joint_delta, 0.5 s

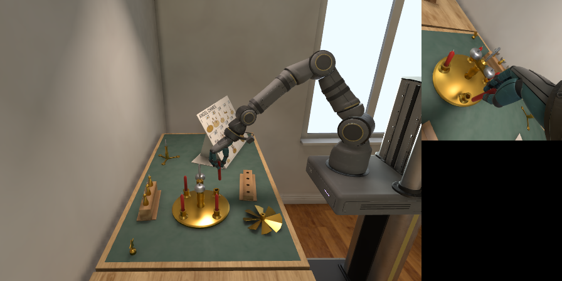R joints 40 31 41 107 -24 15 -2, 552 3 949, 0 0 -100, 97 24 0, 4, tips 12 30 104, 20 45 105, 5 47 105. Torso joints 574. Base. Camera 574 823 1414, 1 -92 -40, -100 -1 -1

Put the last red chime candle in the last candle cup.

R437536450470476480519496t501510497i498495498m500495498 B500500500
